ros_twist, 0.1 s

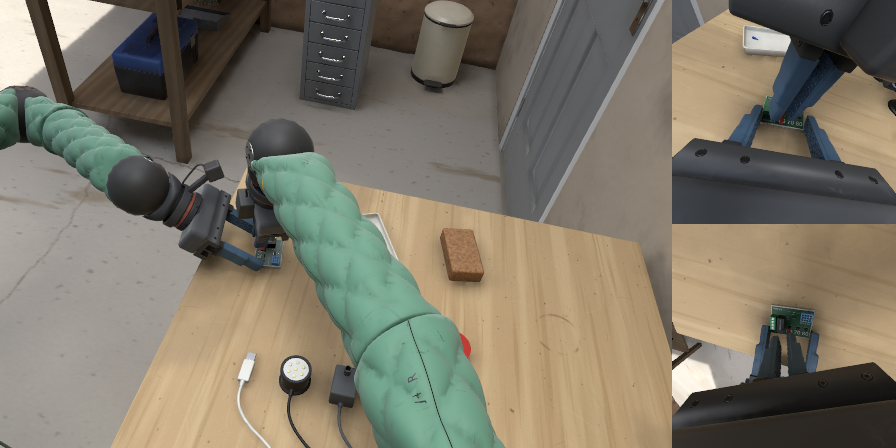R 663 69 41, -3 22 -97, -25 -95 -21, 10. L 658 69 16, 71 -44 -54, -53 -85 0, 59. Camera 413 -470 686, 42 57 -71, 86 -50 11

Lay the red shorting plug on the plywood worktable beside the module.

right_twist: {linear: {x: -0.010, y: 0.011, z: 0.000}, angular: {x: -0.31, y: 0.24, z: -0.52}}
right_gripper: {position: 0.010}
left_twist: {linear: {x: 0.000, y: 0.001, z: 0.000}, angular: {x: 0.00, y: 0.00, z: 0.00}}
left_gripper: {position: 0.049}
